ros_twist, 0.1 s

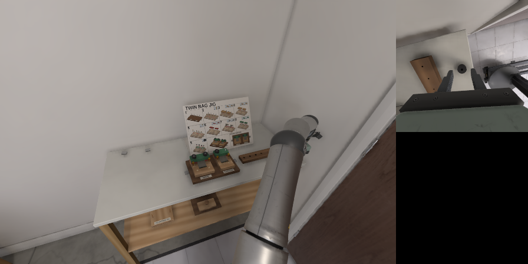R 452 -562 45, 0 0 -100, -99 15 0, 42. Base. Camera 16 123 678, 77 -25 -59, -31 -95 0

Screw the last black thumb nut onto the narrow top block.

twist: {linear: {x: -0.001, y: -0.001, z: -0.021}, angular: {x: 0.00, y: 0.00, z: 0.00}}
gripper: {position: 0.042}
cmd_vel: {linear: {x: 0.000, y: 0.000}, angular: {z: 0.00}}
